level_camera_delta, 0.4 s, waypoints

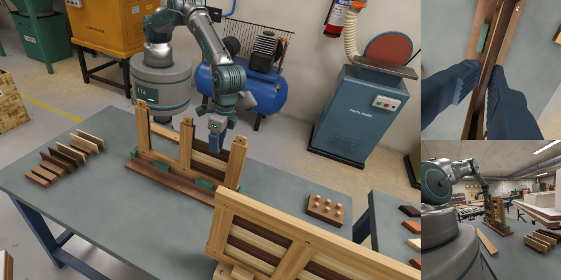R 79 532 628, -1 100 0, 42 0 91, 14. Base. Camera 1535, 7 63 78, 99 -10 0

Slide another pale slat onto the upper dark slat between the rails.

R434463486500500499500 B500500500
